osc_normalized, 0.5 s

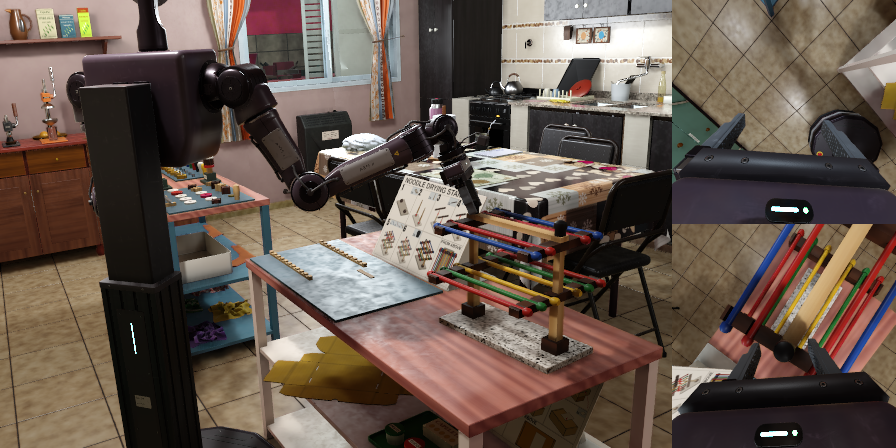R 261 -750 312, -1 -40 -92, -100 -1 2, 68. L 386 461 181, 13 9 -99, 0 -100 -9, 110. Base. Camera -1305 -993 725, 89 35 -27, 35 -93 -5

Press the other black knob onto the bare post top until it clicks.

[0.001, 0.001, 0.106, 0.000, 0.000, 0.000, -0.27, 0.000, 0.000, 0.000, 0.000, 0.000, 0.000, -1.00, 0.000, 0.000, 0.000]
